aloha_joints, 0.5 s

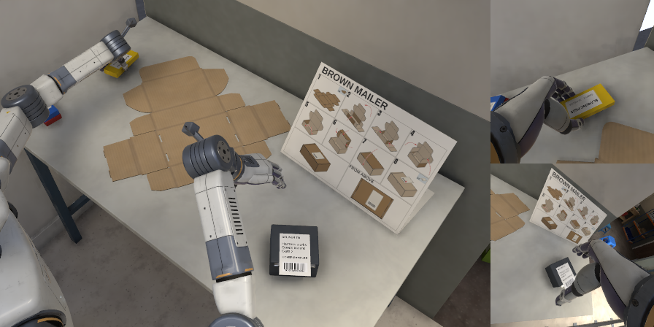R joints 103 31 -71 97 -110 98 -119, 580 -101 293, 0 0 -100, 100 0 0, 96, tips 15 -12 123, 21 106 124, 4 106 125, -13 107 122, -28 104 102. L joints 67 57 -55 49 30 -85 110, 590 723 44, 31 15 -94, 43 -90 0, 49, tips 16 -14 124, 21 -79 125, 4 -78 125, -13 -78 121, -27 -77 109. Torso joints 578. Base. Camera 206 -643 1219, 34 51 -79, 83 -55 0
[1.167, 1.003, -0.953, 0.850, 0.528, -1.479, 1.920, 0.51, 0.016, -0.014, 0.124, 0.021, -0.079, 0.125, 0.004, -0.078, 0.125, -0.013, -0.078, 0.121, -0.027, -0.077, 0.109, 1.800, 0.542, -1.233, 1.686, -1.913, 1.717, -2.083, 1.00, 0.015, -0.012, 0.123, 0.021, 0.106, 0.124, 0.004, 0.106, 0.125, -0.013, 0.107, 0.122, -0.028, 0.104, 0.102, 0.578, 0.000, 0.000, 0.000]

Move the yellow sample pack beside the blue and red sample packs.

[1.042, 1.366, -0.931, 1.295, 0.781, -1.353, 1.719, 0.36, 0.016, -0.038, 0.119, 0.021, -0.066, 0.123, 0.004, -0.071, 0.123, -0.012, -0.076, 0.121, -0.027, -0.075, 0.109, 1.797, 0.545, -1.233, 1.691, -1.914, 1.715, -2.082, 1.00, 0.015, -0.012, 0.123, 0.021, 0.106, 0.124, 0.004, 0.106, 0.125, -0.013, 0.107, 0.122, -0.028, 0.104, 0.102, 0.579, 0.000, 0.000, 0.000]
